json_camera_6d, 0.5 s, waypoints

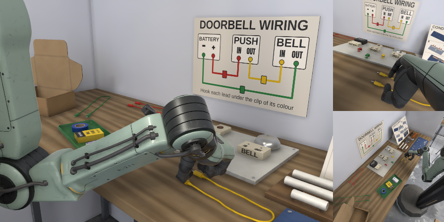R 64 143 687, -21 75 63, 74 -30 60, 11, tips 22 35 129, 24 78 131, 8 52 90, -13 48 80. Camera 377, 0 -96 -29
{"arm": {"position": [0.064, 0.143, 0.687], "rotation": [-0.639, -0.588, 0.496, 0.741, -0.298, 0.602], "gripper": 0.011, "thumb": [0.022, 0.035, 0.129], "index": [0.024, 0.078, 0.131], "middle": [0.008, 0.052, 0.090], "ring": [-0.013, 0.048, 0.080]}}

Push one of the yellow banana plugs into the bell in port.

{"arm": {"position": [0.052, 0.155, 0.708], "rotation": [-0.634, -0.587, 0.504, 0.746, -0.293, 0.598], "gripper": 0.011, "thumb": [0.022, 0.035, 0.129], "index": [0.024, 0.078, 0.131], "middle": [0.008, 0.053, 0.089], "ring": [-0.013, 0.048, 0.080]}}
